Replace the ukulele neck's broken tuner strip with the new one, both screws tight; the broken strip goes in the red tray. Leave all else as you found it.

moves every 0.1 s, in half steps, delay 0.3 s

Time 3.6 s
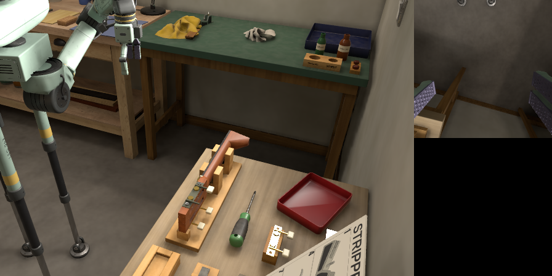C535 R440623530500600500506500600120e395606595

hold
R500494500
R500480500e500482500
R500464500e500464500
R500454500e500454500
R500456500e500456500
R500468500e500464502
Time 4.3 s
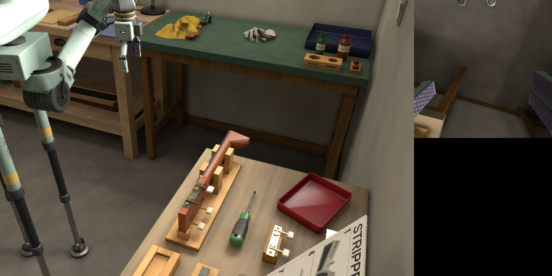C535 R440620530500600500506500600120e396604595

R500484500
hold
hold
hold
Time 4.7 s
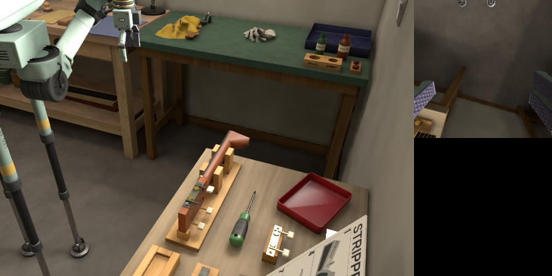C535 R440612530500600500506500600120e396595595

hold
hold
B504496500
B512489500
B522481500
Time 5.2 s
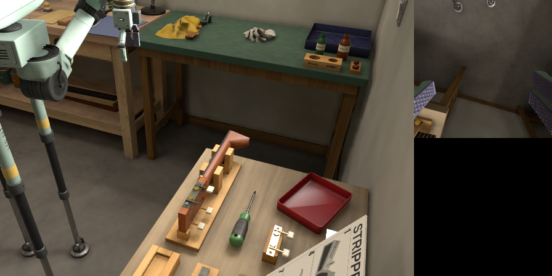C535 R440612530500600500506500600120e396595595

B531474500
B538467500
B542463500
B544461500
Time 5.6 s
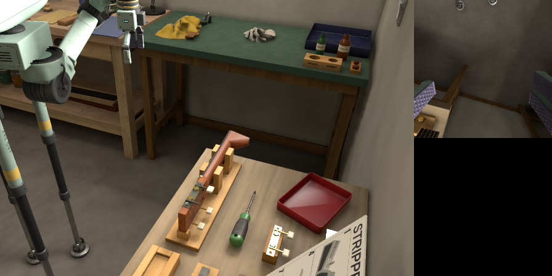C535 R446612524500600500506500600120e400595591

B544461500
B542463500
B539466500
B533472500
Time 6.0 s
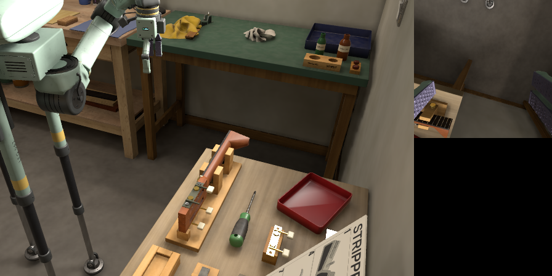C535 R463612507500600500506500600120e416595575

B524479500
B515487500
B506494500
hold
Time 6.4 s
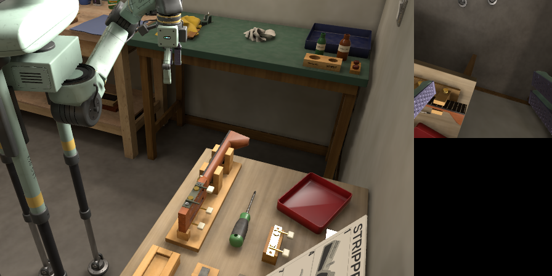C535 R478612492500600500506500600120e432595559

hold
hold
hold
hold
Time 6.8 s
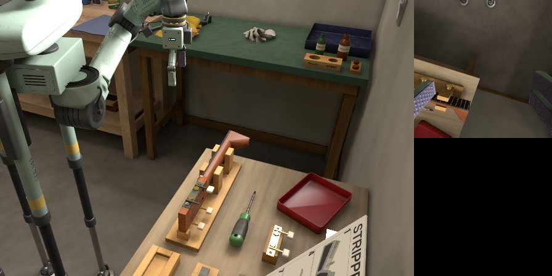C535 R480612490500600500506500600120e436595555

hold
R504506458
R507512416500502500500e539462465
R507516394e566466456
R507514394500502500500e583480451
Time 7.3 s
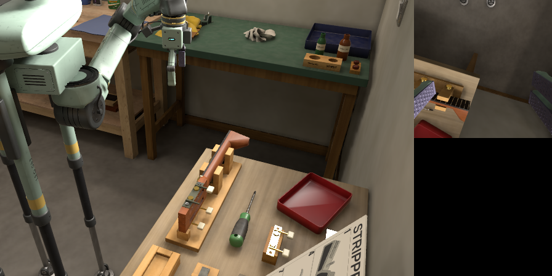C535 R480612490500600500506500600120e436595555

R507514396498504500500e575476444
R507514398e561470439
R507516394e582488433
R509516398498502498500e599512426
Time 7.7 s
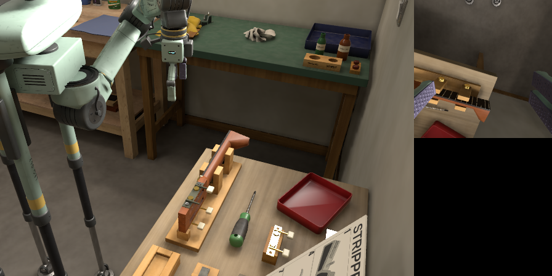C535 R482615471500600501507499600120e449589547

R509516394498504500500e593510418
R507514396e582510413
R507512398498502498500e570508410
R507516396e569516404
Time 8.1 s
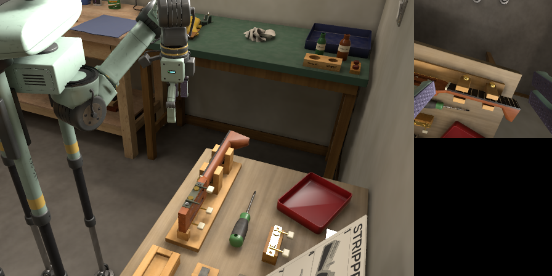C535 R484618449500600501509499600120e466586532

R509516396498502500500e554510404
R509516396498502500500e543504403
R509514396498502498500e543518399
R506512404498502498500e535518403
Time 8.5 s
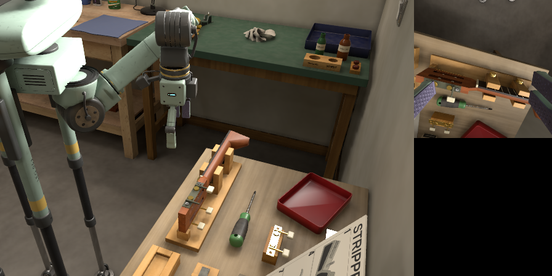C535 R485621427500600501511499599120e481587513

R503510440498502500500
R502504476
hold
hold
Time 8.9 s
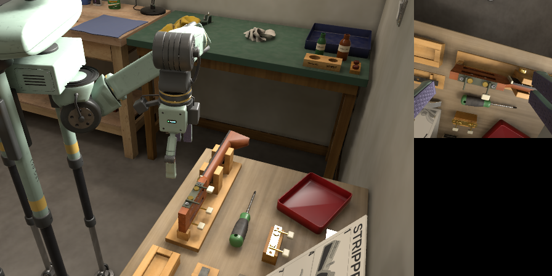C535 R487624406500600501512499599120e490590492

R541502493500474500460
R580506485500448500460
R596516482500434500460
R594522482500432498460e508510477
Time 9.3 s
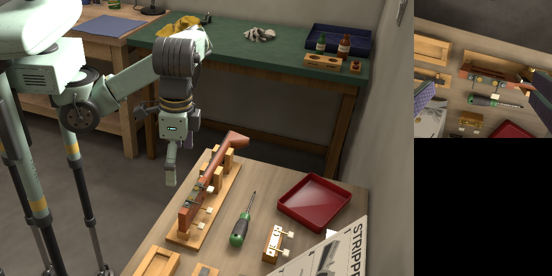C535 R487624403500600500513500599120e491590489

R590528482500428498460e516526473
R588538484500424498460e514524473
R577556487500418498460
R561570487498416498500
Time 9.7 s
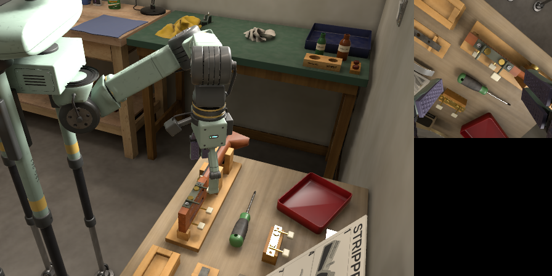C535 R505627400499600500470499595101e492590485

R541584491498418498500
R524588496500426498500
R510558499500456498500
R502520500500484498500
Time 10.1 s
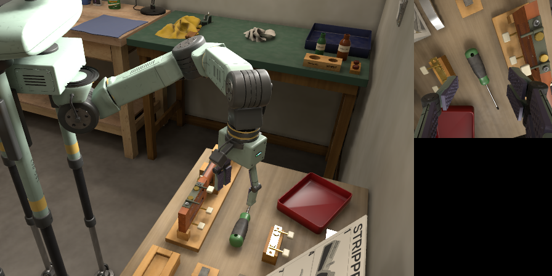C535 R521638397499600500422499563064e494595481

hold
hold
R498514500512502495500
R496528500525502490500
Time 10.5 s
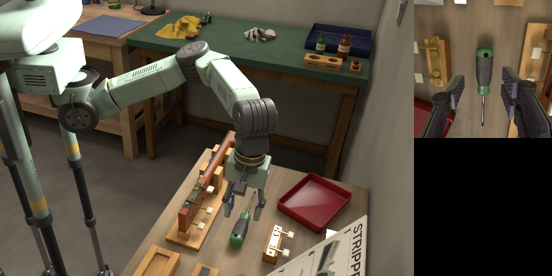C535 R525650396500600501405500533052e496599481

R494532497531504489500
R496532498531504489500
R498538500529504488500
R496544500525502490500
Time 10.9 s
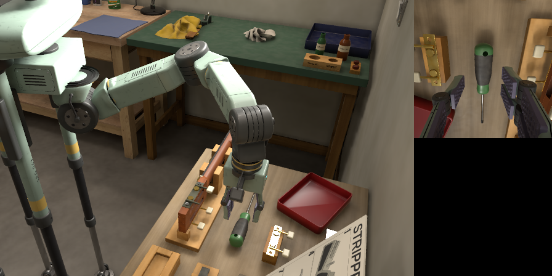C535 R524653396504599509406500533052e496598477

R498546500
R500542500504500498500
R500526500
hold
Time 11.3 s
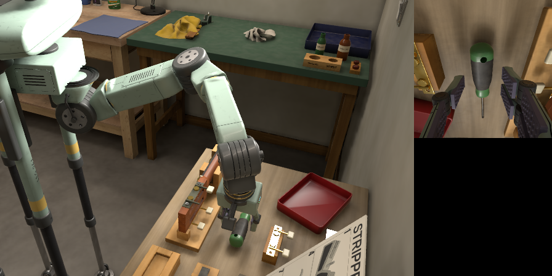C535 R524661396511595530406500535052e495598466

hold
R500502500500500500460
R500502500500500500460
R500502500500500500460
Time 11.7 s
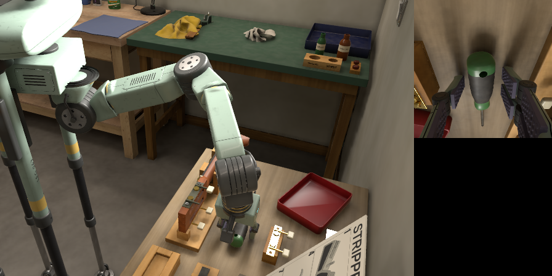C535 R524667396512594532406500535052e496601465

R502502500500500498460
R502502500500500498462
hold
hold
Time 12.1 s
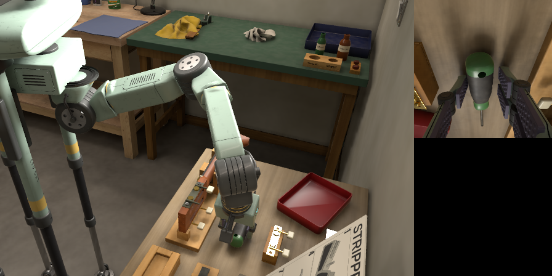C535 R523667396512594532407500536038e496601464

hold
R501474494486500505500
R499448490471500510500
R497434492465500513500
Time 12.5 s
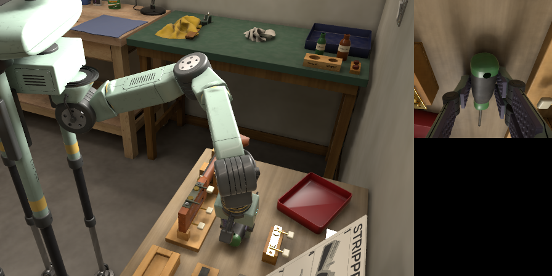C535 R523667396512594532407500536033e496601464

R497438494465500515500
R499446494465500515500
R500448498465500513500
R500450502467500513500
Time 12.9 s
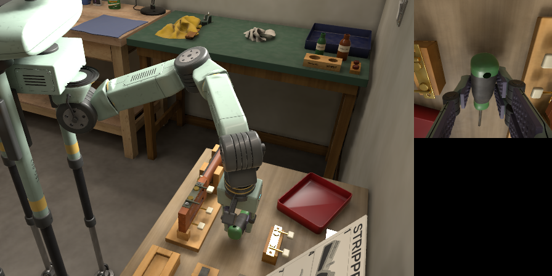C535 R523658395507599516407501536033e496599472

R502450504467500515500
R503456506465500515500
R505460510465500513500
R505462514465500513500
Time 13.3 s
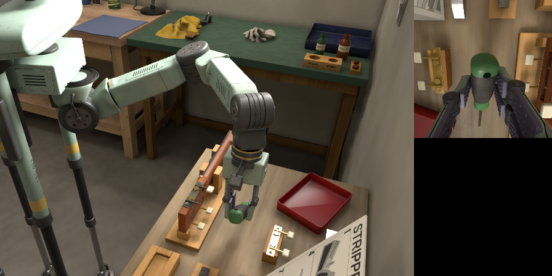C535 R523647394497599490407501536033e496600485

R505466514467500513500
R507470517467500515500
R506474519467500515500
R508478521465500513500
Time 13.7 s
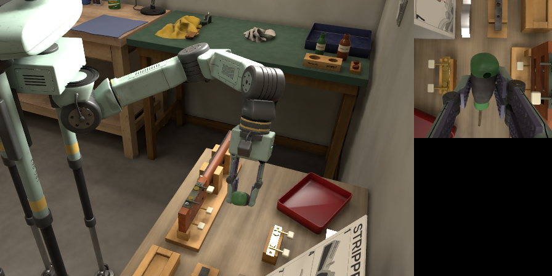C535 R523638396487593465406501535033e496606497

R508480521465500513500
R510484523465500513500
R510488525465500513500
R510494525467502515500
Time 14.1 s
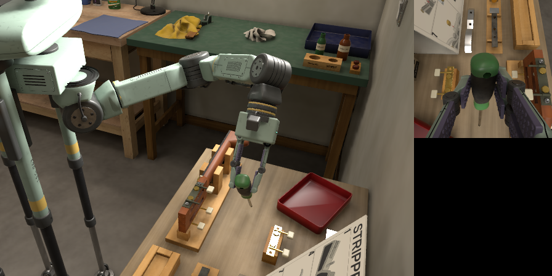C535 R525632400479579443406500535033e496616508

R510498527465500515500
R510506527465500513500
R510508525467500511500
R507508515479500508500
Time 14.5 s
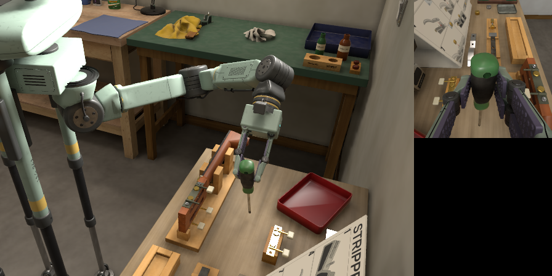C535 R527629405472560425406500535033e494631516

hold
hold
hold
hold
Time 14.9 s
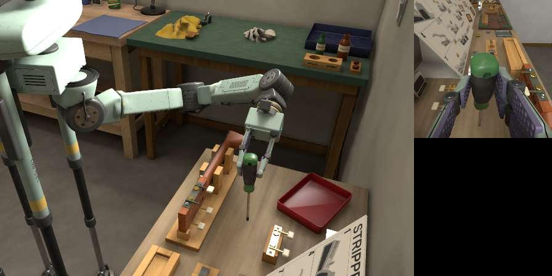C535 R529631410468539414406500535033e491646521

hold
R500500500
R500508500
R500514500502502500500
R500510500514502495500
R500506500527500490500
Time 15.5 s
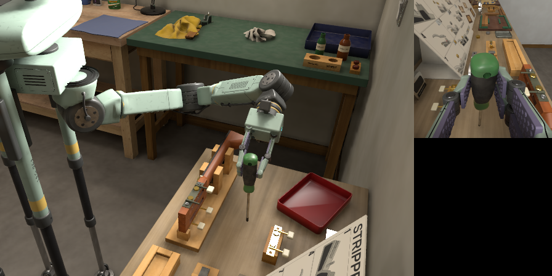C535 R529631410468540414406500535033e491646520

R498506498535500489500
R498506498537500487500
R500506498537500487500
R502506500537498487500
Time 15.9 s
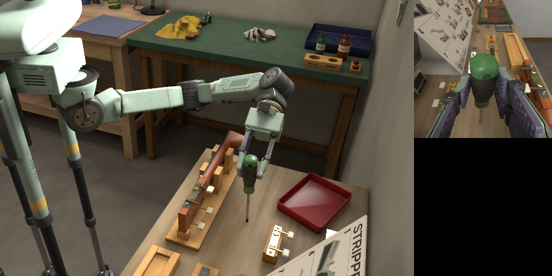C535 R529631410469547417406501535033e492641520

R500504498537500487500e502420476
R498500498535500487500
R498496496533500487500
R498498496533500487500
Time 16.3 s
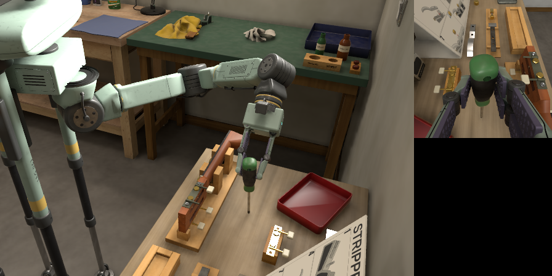C535 R529632409475569432406500535033e494626516

R498500498533500487500
R498498498533500487500
R498498496533500487500
R498498496533500487500
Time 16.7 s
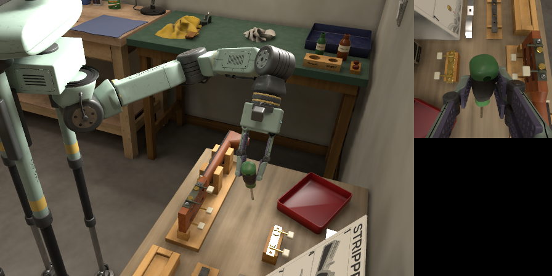C535 R528632409482586452407500536033e494612509

R498500496533500487500
R498500496533500485506
R498506496533500487500
R498510498529500488500
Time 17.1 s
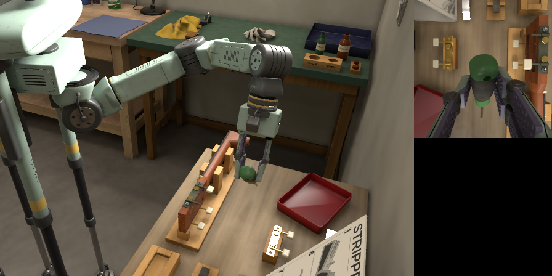C535 R528632408490596474407500536033e494600500

R500508498517500493500
R500502500506500497500
R500500502
hold
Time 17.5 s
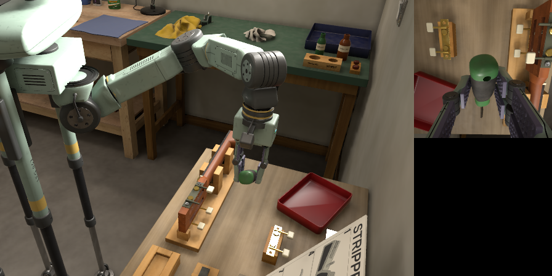C535 R528633407499600497407500536033e493593489

hold
hold
R500496500486500505500
R502492502473500512500
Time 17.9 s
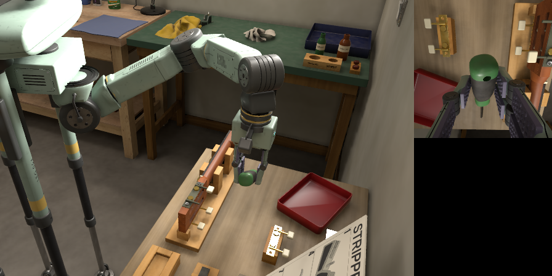C535 R528633407500600500407500536033e492592488

R502490504467500513500
R502492504467500513500
R500492502467500513500
R502492504467500513500
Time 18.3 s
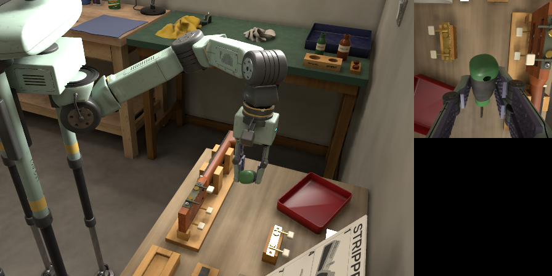C535 R528632408495599487407500536033e493595492

R502492504467500513500
R502492502467500513500
R502492502467500513500
R500492502467500513500
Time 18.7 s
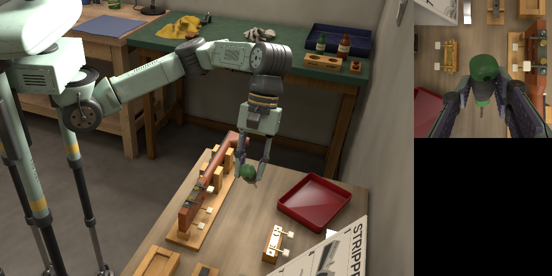C535 R528631408487592464407501536033e494603503

R500494502467500513500
R500498502465500513500
R502500502465500513500
R502502502467500513500
